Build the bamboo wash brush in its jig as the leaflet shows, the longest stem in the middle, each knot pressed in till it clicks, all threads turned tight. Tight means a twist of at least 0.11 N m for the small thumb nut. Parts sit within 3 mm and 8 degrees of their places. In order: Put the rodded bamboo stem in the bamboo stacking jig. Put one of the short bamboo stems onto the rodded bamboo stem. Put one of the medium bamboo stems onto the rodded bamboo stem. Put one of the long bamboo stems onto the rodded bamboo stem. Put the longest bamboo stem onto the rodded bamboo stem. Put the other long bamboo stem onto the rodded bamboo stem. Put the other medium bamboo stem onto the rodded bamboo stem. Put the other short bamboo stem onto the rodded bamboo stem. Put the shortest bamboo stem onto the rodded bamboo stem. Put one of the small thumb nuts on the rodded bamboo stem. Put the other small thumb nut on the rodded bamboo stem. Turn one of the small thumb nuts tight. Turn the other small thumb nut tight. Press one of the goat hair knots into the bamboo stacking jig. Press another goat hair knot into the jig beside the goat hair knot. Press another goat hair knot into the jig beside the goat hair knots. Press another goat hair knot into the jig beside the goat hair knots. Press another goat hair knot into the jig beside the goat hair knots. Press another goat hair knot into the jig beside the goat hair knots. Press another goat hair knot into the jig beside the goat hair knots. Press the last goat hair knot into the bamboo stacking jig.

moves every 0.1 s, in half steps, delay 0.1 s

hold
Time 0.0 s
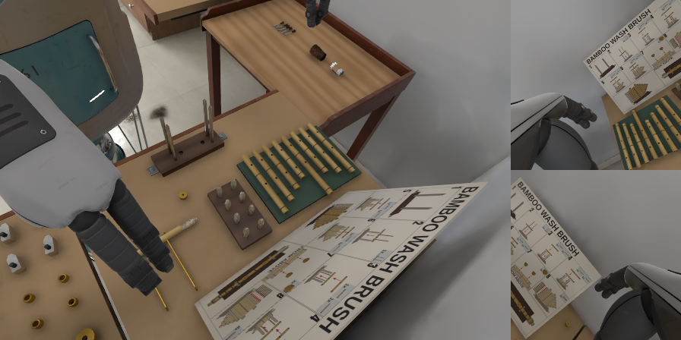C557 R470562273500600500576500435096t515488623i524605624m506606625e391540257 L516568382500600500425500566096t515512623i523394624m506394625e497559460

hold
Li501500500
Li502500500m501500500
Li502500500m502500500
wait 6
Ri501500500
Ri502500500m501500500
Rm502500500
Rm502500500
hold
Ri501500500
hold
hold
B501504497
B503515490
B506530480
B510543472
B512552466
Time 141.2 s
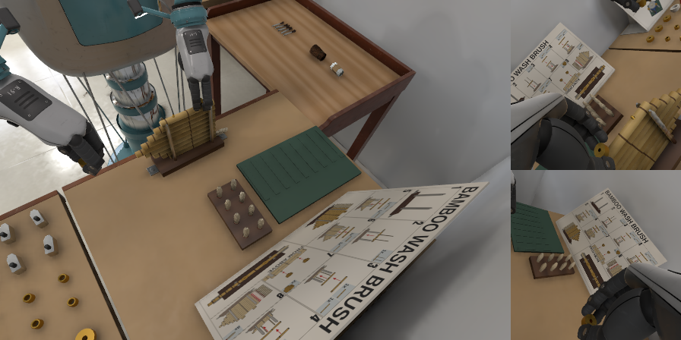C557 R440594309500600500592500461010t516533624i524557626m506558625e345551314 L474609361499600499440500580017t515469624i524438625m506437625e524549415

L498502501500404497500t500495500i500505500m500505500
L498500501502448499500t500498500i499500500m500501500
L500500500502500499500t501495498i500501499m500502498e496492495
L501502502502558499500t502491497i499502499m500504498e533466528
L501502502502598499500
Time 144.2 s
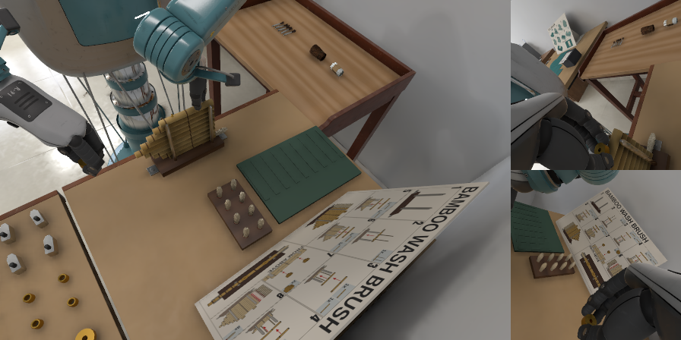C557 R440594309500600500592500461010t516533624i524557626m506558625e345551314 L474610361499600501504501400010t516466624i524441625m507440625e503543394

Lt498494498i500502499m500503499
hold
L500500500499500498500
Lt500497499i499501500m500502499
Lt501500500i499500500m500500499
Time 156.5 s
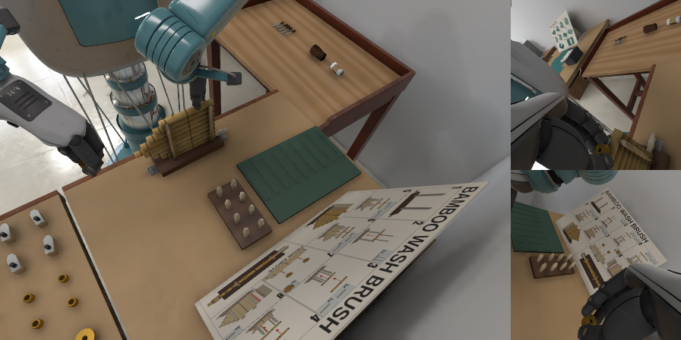C557 R440594309500600500592500461010t515533624i524557626m505558626e345551314 L474610361499600500505500400010t516466624i523441625m506441625e503544394

L502500499499502498500
Lt498493498i500503499
Lt497495498i500502499m501503499
Lt498496499m500502499
Lt499498500i500501500m500501500
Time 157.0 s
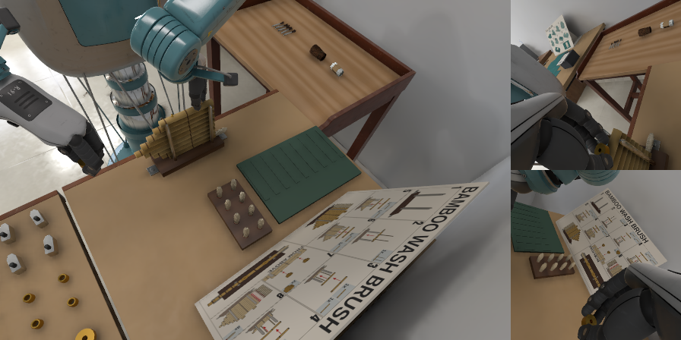C557 R440594309500600500592500461010t515533624i524557626m505558626e345551314 L474610360500600500504500400011t515466624i524441625m506440625e503544394

Lt501500500i500500501m499500500
Lt501500500i500499500m500499500
Lt501501500i499498500m500499500
Lt500501500m500499500
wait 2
L500500500500498500500
L500500500500466500500
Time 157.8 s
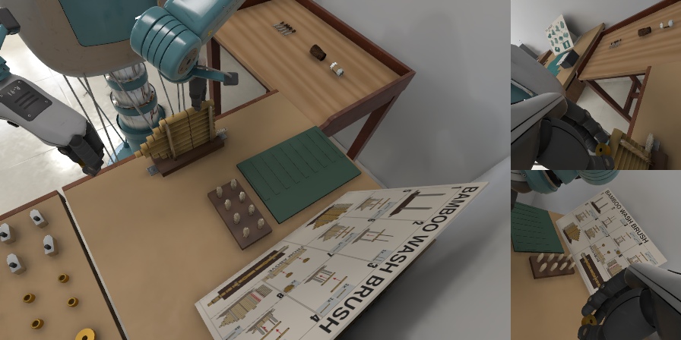C557 R440594309500600500592500461010t515533624i524557626m505558626e345551314 L474610360500600500504500400015t516468624i523438626m506438625e503544394

L501500502500422500500e536506525
L501500502498396501500
L501500502498388501500e568506554
L501500502500386500500
L500500500500386500500i501499500m500499500e572498573
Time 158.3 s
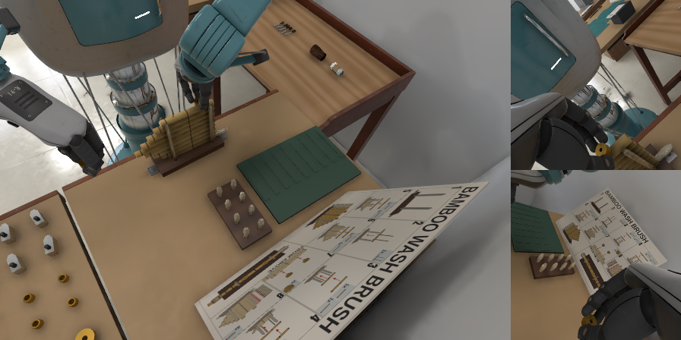C557 R440594309500600500592500461010t515533624i524557626m505558626e345551314 L475610361501600499574499432015t515468624i523438626m506438626e517546406

L498500501500386503500
L501500502497386502500t500501500e564484585
L501498502497392502500
L500500500498400501500e533454558
L500500500498410501500m501499500e516434535
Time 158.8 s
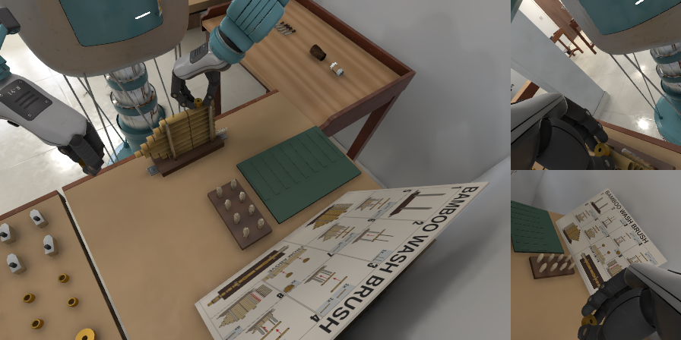C557 R440594309500600500592500461010t515533624i524557626m505558626e345551314 L475610361501600500593499536017t515469624i524437626m506437625e531539425

Ri499494498m500495498 L498498501498430501500
L498498501500444503500
L500500503500450503500t500501500e494458502
L498500504501450502500e504500509
Re500498500 L495500504500440500500e518556521
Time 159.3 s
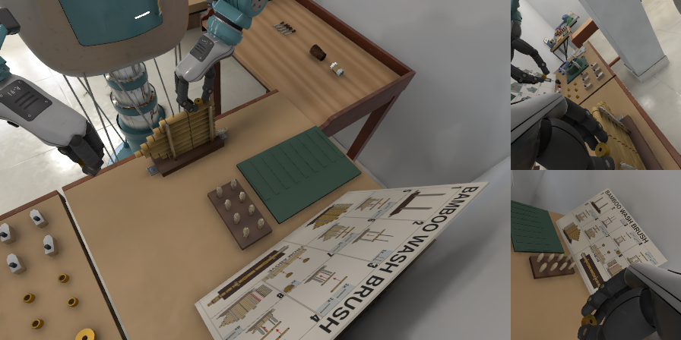C557 R440594309500600500592500461010t515532624i524556626m506558626e345551314 L475610361500600500564500577018t515470624i524437626m507436626e531528428

L499502498500426500500i500499500e519594526
L504498495497416500500
L502500499497404500500
L499498496499394498500
L499500496499388498500e454544422
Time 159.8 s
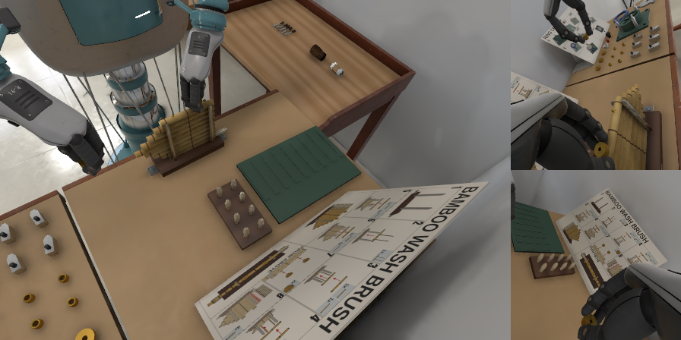C557 R440594309500600500592500461010t515532624i524556626m506558626e345551314 L474610361500600500495500600019t515470624i524436626m507436626e531547426

L499500498499386498500t500498500i500504500m500503500e439528408
L500500500499384498500t500496500i500506500m500506500e430524410
L498500501500394497500t500496500i500506500e430524423
L498502501502434499500t500496500m500502499
L498502501502482499500t501497499i500501499m499502498
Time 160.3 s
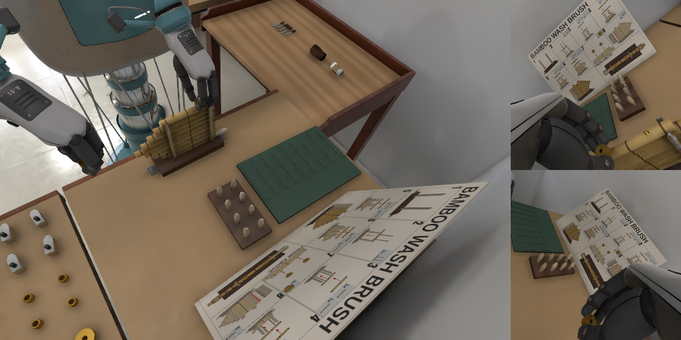C557 R440594309500600500592500461010t515532624i524556626m506558626e345551314 L474609361500600499414500551012t515468625i524442626m507440626e516554407

L501502502502542499500t501493498i499502499m499504498
L501502502502588499500t501492497i499503498m500505498e554458549
L501502502502608499500t500494498i499503499
L501500502502614499500t499493498i499504499e562456583
L501500502500616500500t499492498
